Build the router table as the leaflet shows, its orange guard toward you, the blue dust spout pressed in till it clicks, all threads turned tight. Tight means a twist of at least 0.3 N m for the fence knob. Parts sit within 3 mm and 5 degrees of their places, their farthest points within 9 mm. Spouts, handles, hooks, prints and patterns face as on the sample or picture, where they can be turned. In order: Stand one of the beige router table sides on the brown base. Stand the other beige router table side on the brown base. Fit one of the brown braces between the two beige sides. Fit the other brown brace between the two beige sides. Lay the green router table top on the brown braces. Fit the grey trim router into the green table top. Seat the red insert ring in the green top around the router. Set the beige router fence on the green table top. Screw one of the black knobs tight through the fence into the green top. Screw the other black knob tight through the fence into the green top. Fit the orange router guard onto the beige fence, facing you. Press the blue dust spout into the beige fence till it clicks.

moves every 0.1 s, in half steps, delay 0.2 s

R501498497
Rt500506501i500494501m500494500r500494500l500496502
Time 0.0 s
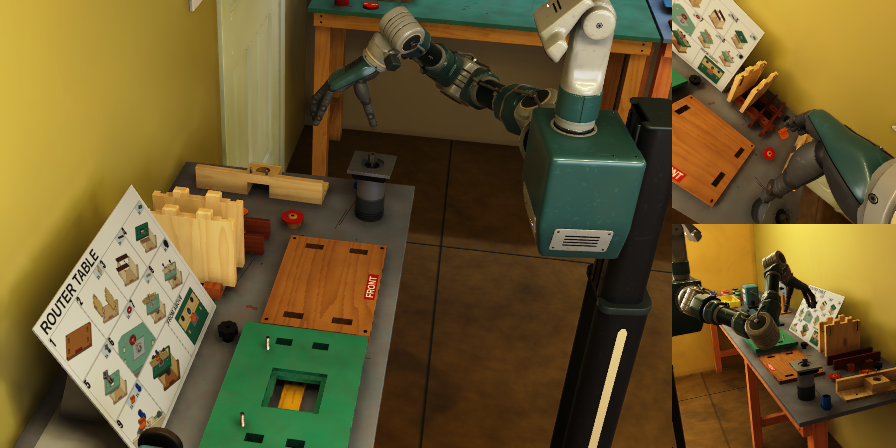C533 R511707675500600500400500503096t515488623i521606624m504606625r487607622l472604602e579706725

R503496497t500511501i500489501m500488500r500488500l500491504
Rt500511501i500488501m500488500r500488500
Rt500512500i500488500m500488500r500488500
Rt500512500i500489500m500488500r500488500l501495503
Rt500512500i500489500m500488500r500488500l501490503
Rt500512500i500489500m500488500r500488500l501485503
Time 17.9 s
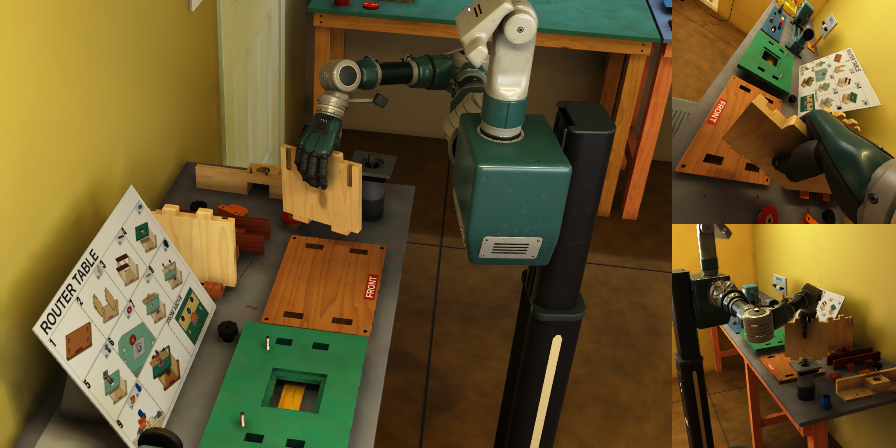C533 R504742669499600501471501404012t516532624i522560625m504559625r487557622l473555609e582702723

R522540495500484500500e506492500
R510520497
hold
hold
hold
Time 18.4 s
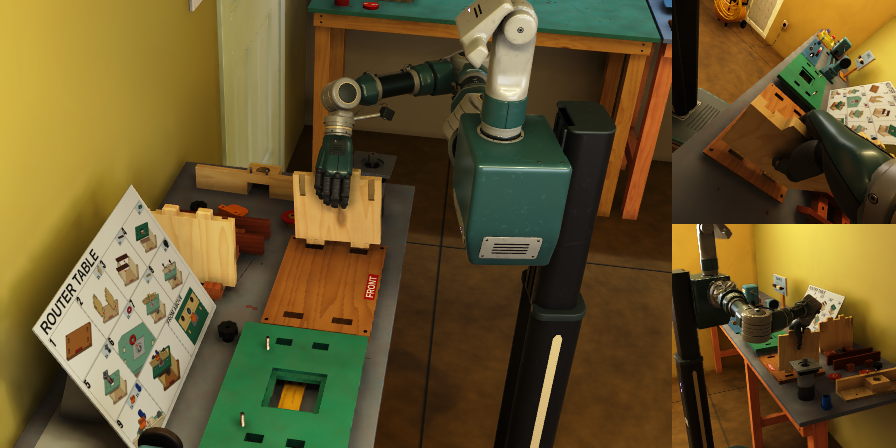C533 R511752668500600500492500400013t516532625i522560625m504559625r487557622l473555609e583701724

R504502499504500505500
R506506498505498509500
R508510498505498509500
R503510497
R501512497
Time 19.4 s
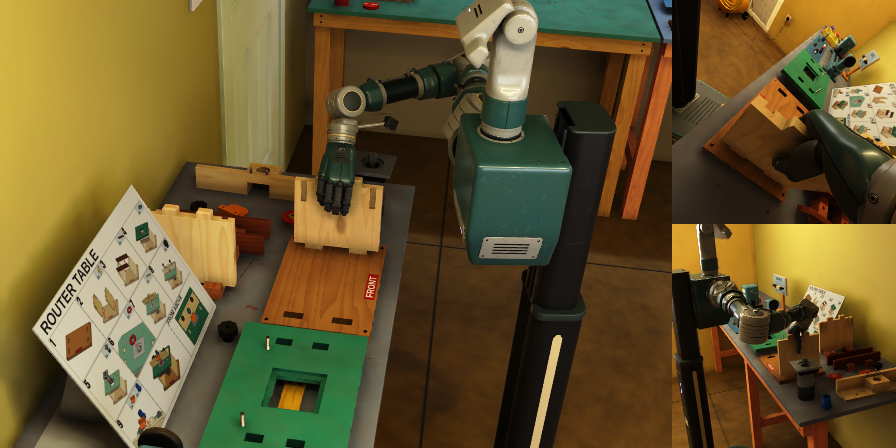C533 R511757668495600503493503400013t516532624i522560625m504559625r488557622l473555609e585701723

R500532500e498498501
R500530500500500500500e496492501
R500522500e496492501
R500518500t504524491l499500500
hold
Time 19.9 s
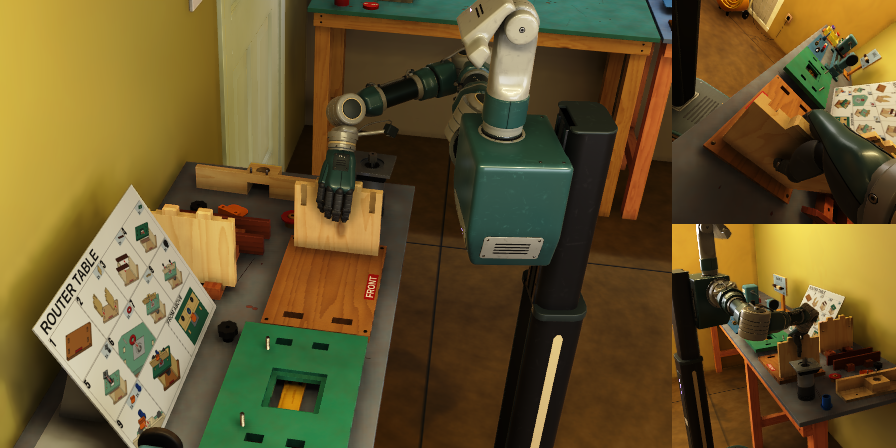C533 R511760668494600503493502400013t513531624i522559625m504558625r488557622l473555609e584698724

hold
R502508499t501513496i499494498m500497499r500499499
R502498499502500499500t499500500i500499500m500499500r500500501l501500500
R502498499t500499500i500501500m500501500r500501500l501501500
R501494497t500499500i500502500m500502500r500502500l501502500
R501466497t500499500i500502500m500502500r500503499l500503500
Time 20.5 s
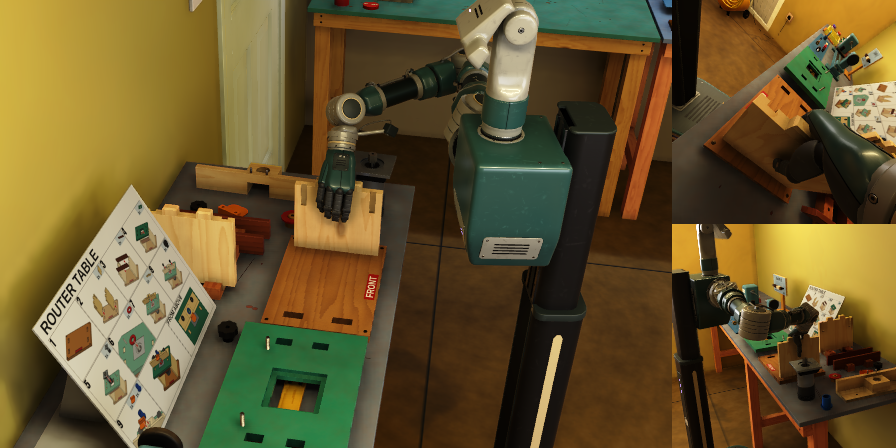C533 R511760668494600504493503400016t514529625i522560625m504559625r488557622l473556609e584699724

R501432497t500498500i500503500m500503500r500503500l500503500
R501398497t500495500i500506500m500507500r500510500l500507500
R496382495500502500500t501497500i500505500l499511500e489506499
R465392482499504498500m500505500r500506500l499510500
R426418467499506496500
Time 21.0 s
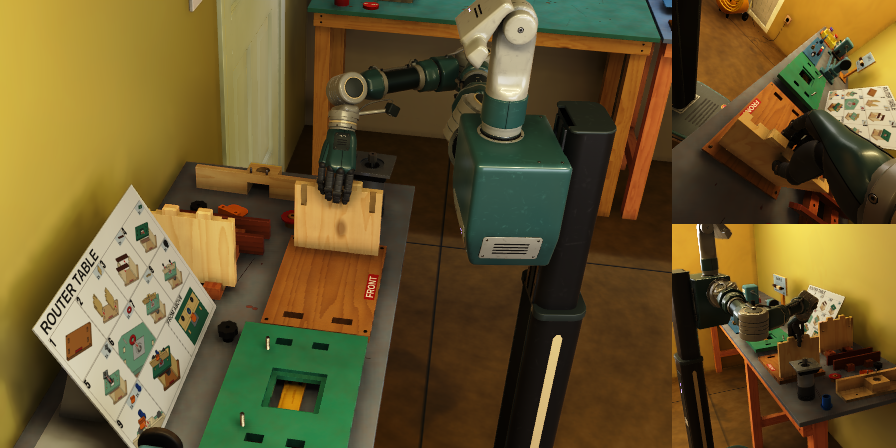C533 R511742668494600503493503400026t514525625i522567625m504566625r488567622l473564609e585699723

R395448454498506494500
R381470448496508495500t500501500i499500500l500501500
R376484445496510495500
R376488445497510497500e373442465
R376492445499506498500
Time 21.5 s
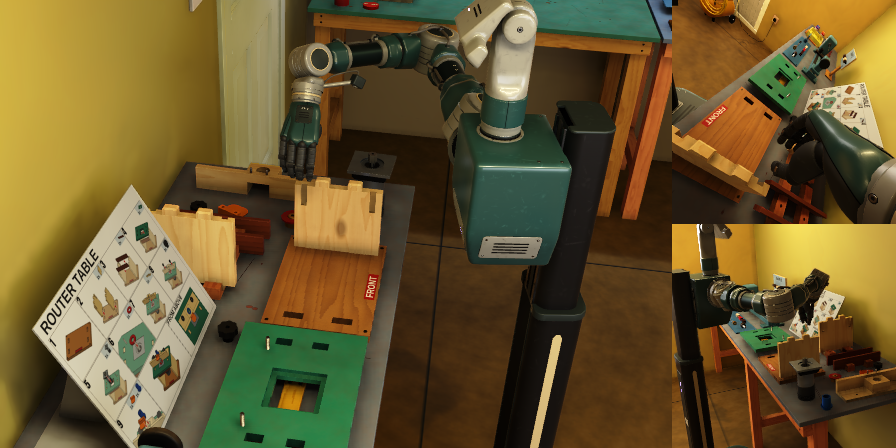C533 R482728656499600501486501401027t515526625i521567625m504568625r487568622l472570609e555685723

R376494447500504500500
R376500445
R376504447e391482428
R381510448e397490421
R388514452e407500418
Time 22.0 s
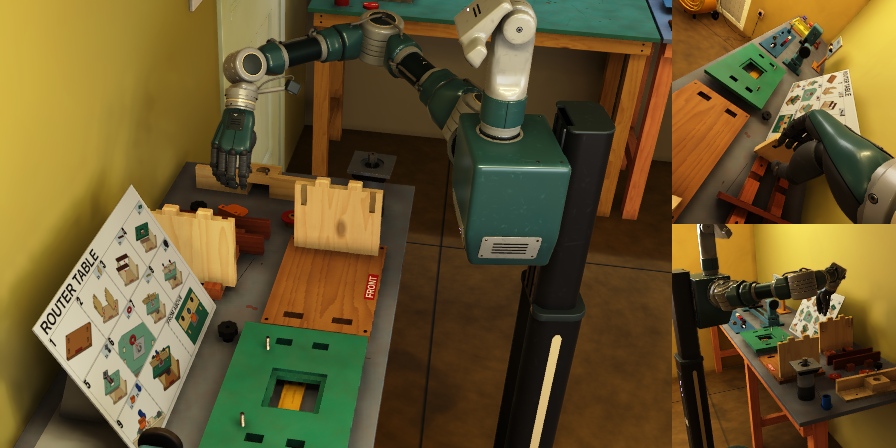C533 R453727644501600501484501401027t515526625i521567625m504568625r487568622l472570609e524675708

R415522462
R444526476
R474520491
hold
hold
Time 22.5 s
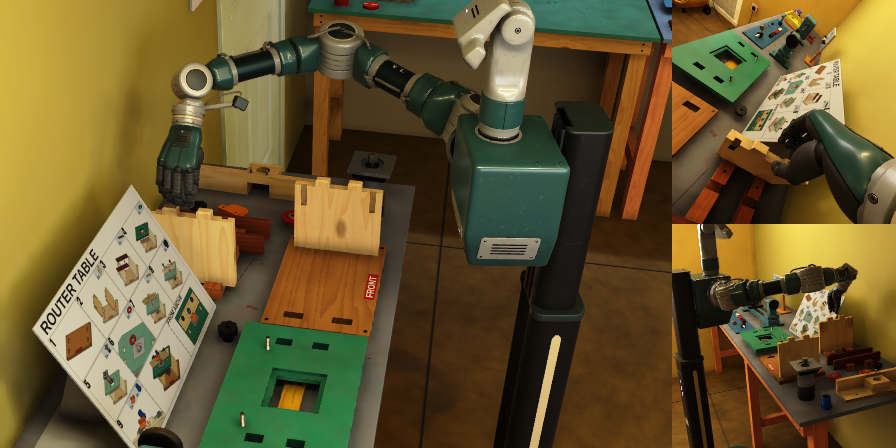C533 R434732636501600501483501401027t515526625i521567625m504568625r487568622l472570609e508677693

hold
R502528499499500503500
R502560499497500503500
R504590501e494540502
R502596499e490540495
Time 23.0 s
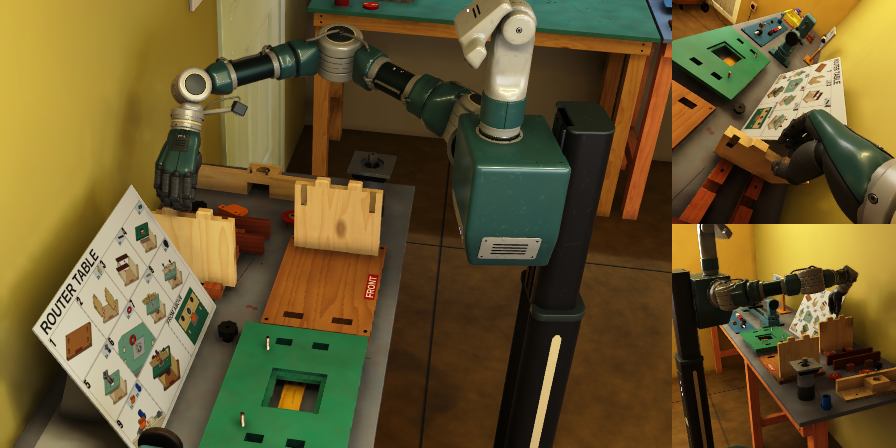C533 R433738637499600500483500401027t515526625i521567625m504568625r487568622l472570609e508680694

R503586497
R503568497
R501536497
hold
R501500497
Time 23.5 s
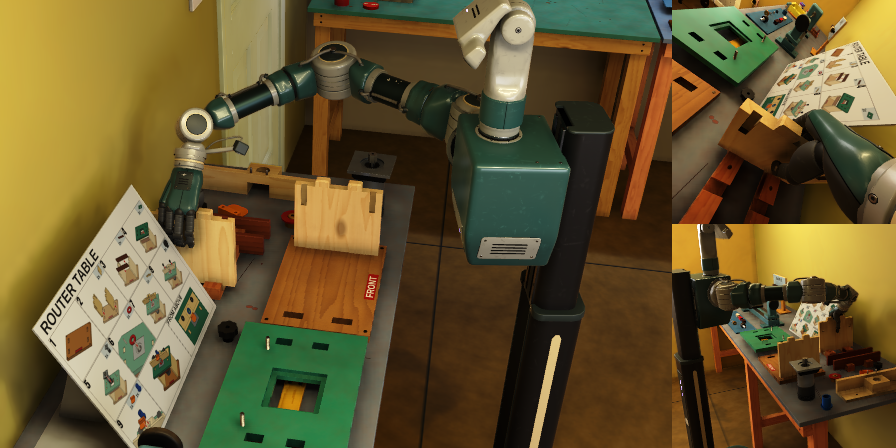C533 R433757637499600500483500401027t515526625i521567625m504568625r487568622l472570609e507689693

hold
Rt500504500i500498500m500498500r500497500l500497500
Rt500506500i500496500m500495500r500495500l500495500
Rt500506500i500495500r500495500l500495500
Rt500506500i500495500m500495500r500495500l500495500
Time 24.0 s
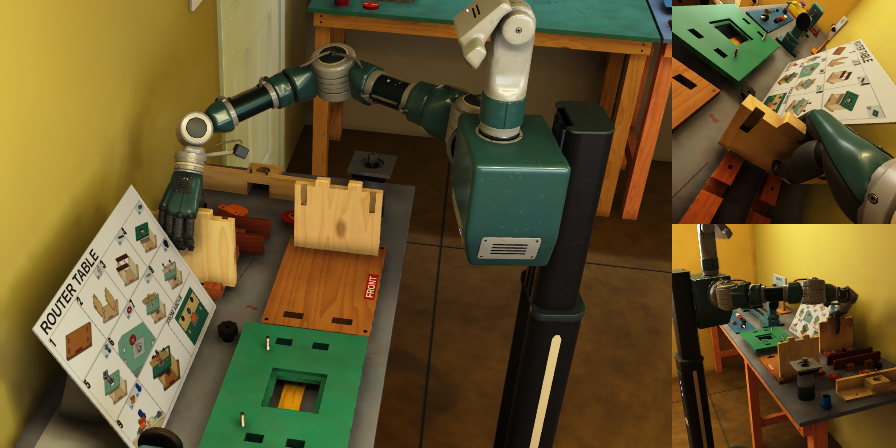C533 R433757637499600500483500401020t515530625i521565625m504565625r487565622l472567609e507689693

Rt500505500i500495500m500495500r500495500l500495500
Rt500500499i501500500m500495500r500495500l500494500
R504498499t501509497i500497499m501499499r500498499l500496500
Rt502519493i500493497m501498498r500497499
R502494499t503526490i499489496m501497497
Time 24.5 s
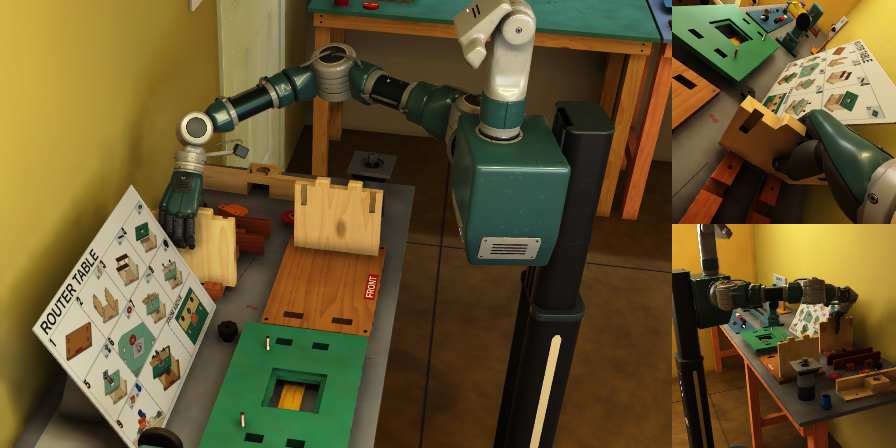C533 R433757637499600500483500401015t515531625i521561625m504561626r487560622l472560609e507689693

R501472497t503524491m500495498
R507448496500500500500r501496499l501498499
R531430486t502523492e516462516
R560428472e531458530
R588446461500498500500i500487496e539460536
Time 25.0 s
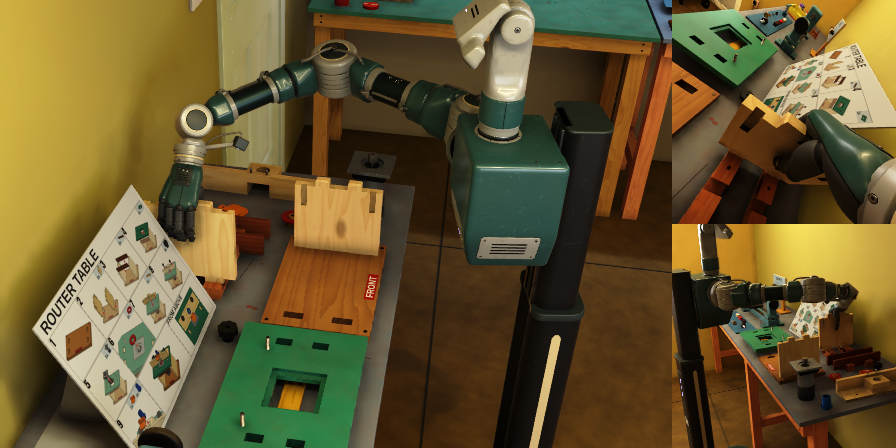C533 R435750636499600500484500401013t516534624i521562625m504561625r488560622l473559609e509685695

R607470453500496500500e541474537
R616490449500494500500e537482532
R616496449500494500500e534486527
R616500449499494498500t500521492e531488524
R616502449499496498500e524490517
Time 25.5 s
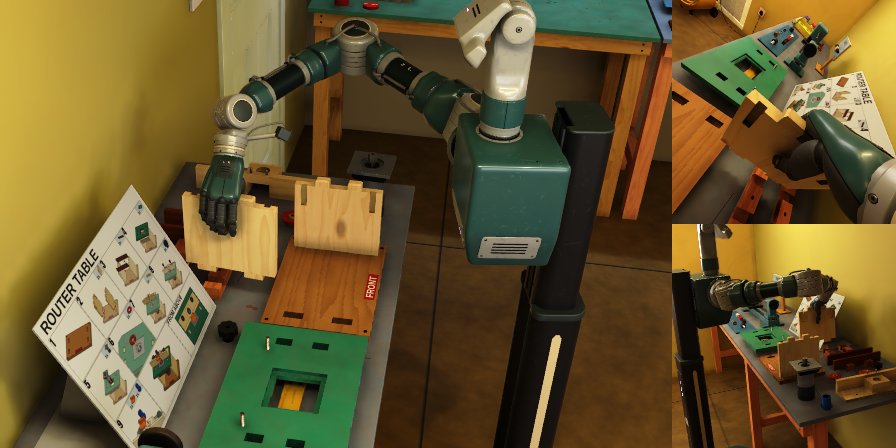C533 R461743625498600500487500401013t516534624i521562626m504561625r488560622l473559609e519677704

R616506449499496498500e518488511
R614512449499496498500e513486507
R608518451500496500500e504486501
R597524457500496500500t499521492e496490495
R572530469e491498492
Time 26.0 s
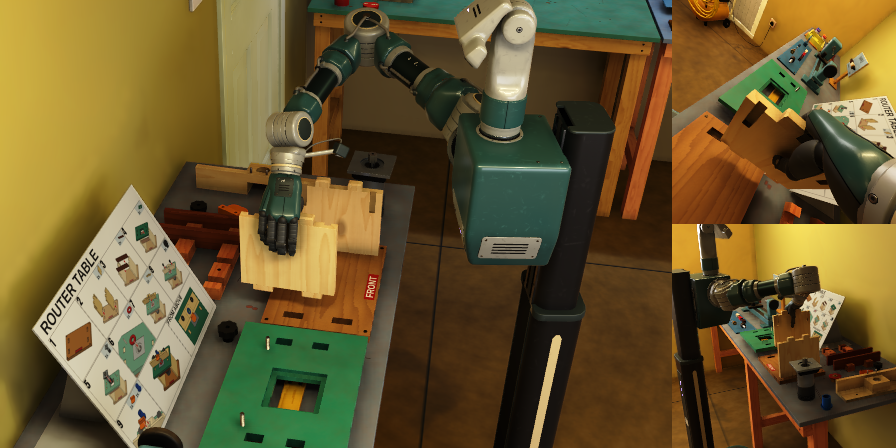C533 R489746612499600500491500400013t516534624i521562626m504561625r488560622l473559609e523673706

R544530480499498498500e486504490
R520520490
hold
hold
Rt498521492i499486495r500496499l501500500
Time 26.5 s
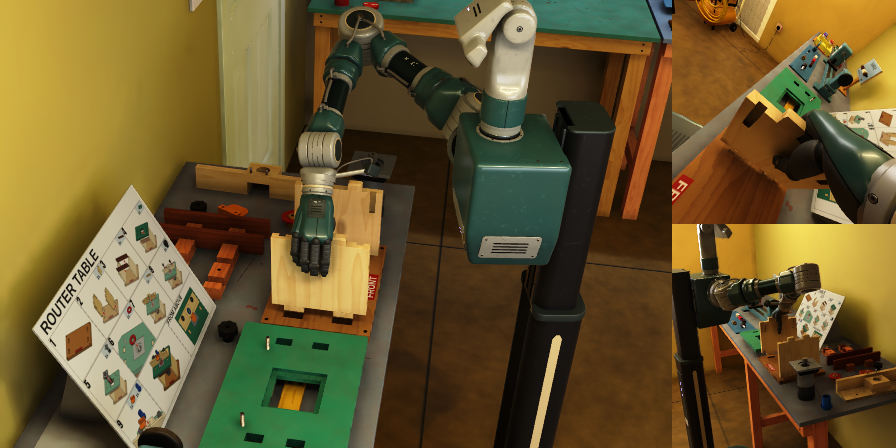C533 R499752607500600500492500400013t516534624i521562626m504561625r488560622l473559609e520673704

R503498497
R500504500498498501500
R498512501496496501500
R498512501
R502510499
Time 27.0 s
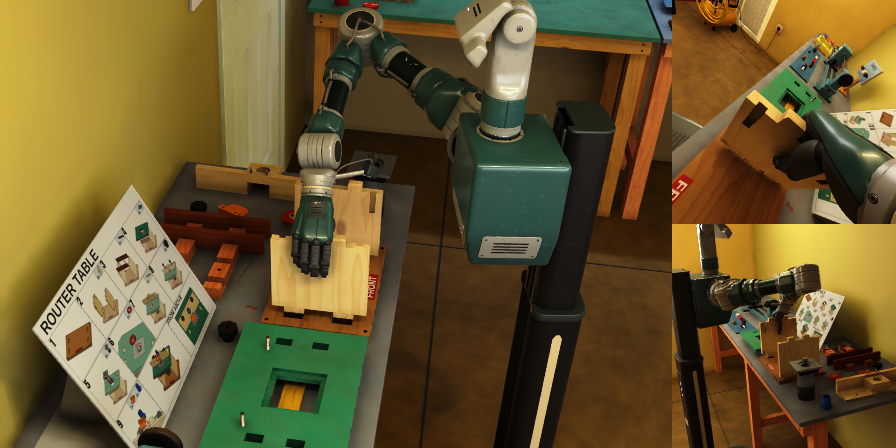C533 R499753608499600499494499400013t516534624i521562625m504561625r487560622l474559609e520675704

R503510497
R503512497e502518506
R501514497e502526508
R502516499
R502526499t498520492r501495498l499500500
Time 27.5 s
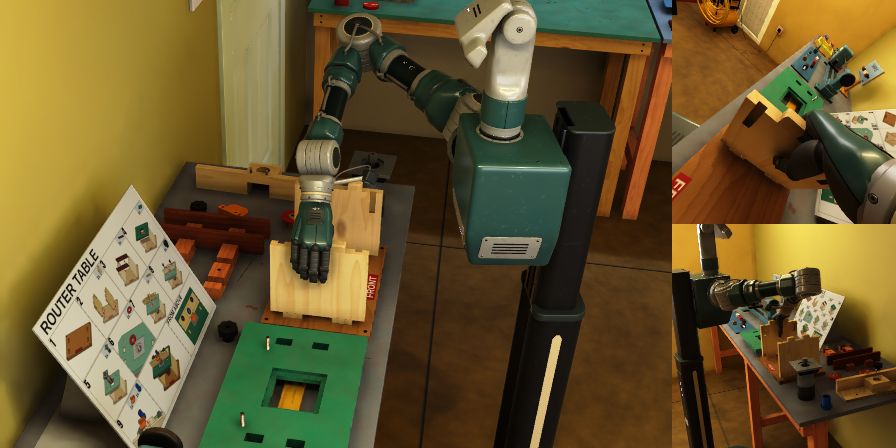C533 R499756607499600498494498400013t516534624i521562625m504561625r487560622l474559609e520678705

R502534499
R502536499
R503536501t503523491i499489496r500497499
R503532501
hold
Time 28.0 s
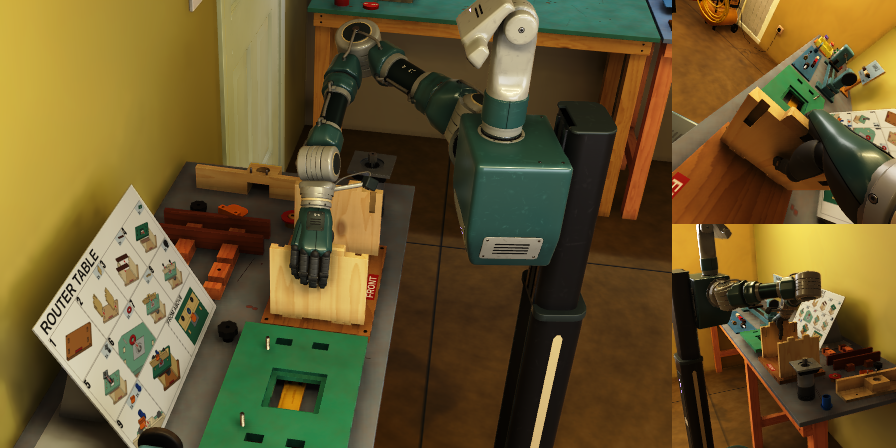C533 R499760607498600498494498400013t515533624i521561625m504560624r488558621l473559609e519680704

hold
R502510499499500498500t501512496i500495498m500498499r500499500
R503500497500500500500t499500500i500499500m500499500r501500500
R503498497t500499500i500501500m500501500r500501500l500501500
R504494499t499499500i500501500m500502500r500502500l500502500
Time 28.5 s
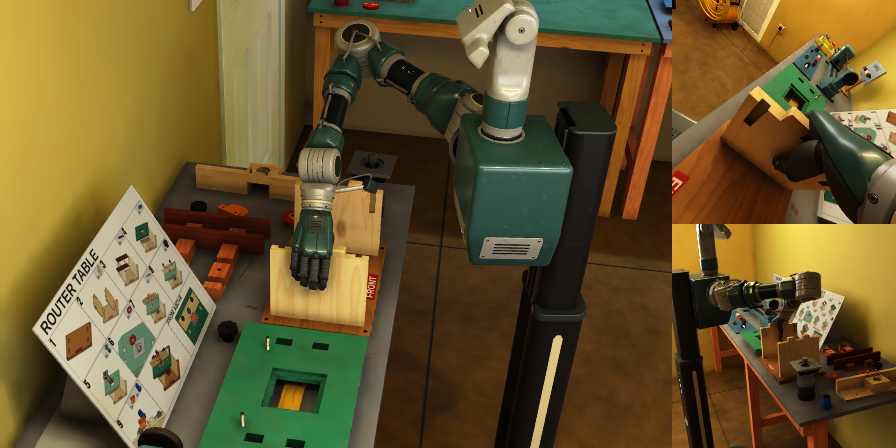C533 R499760607497600498495498400014t516532624i521562625m504560624r488559622l473559609e519680704

R504470499t500499500i500502500m500503500r500503500l500503500
R504438499t500498500i500503500m500503500r500503500l500504500
R503404497t500495500i500505500m500504500r500508500l500509500e528462514
R501388502i500503500m500504500e535458518
R478408524t499497500i500502500m500503501
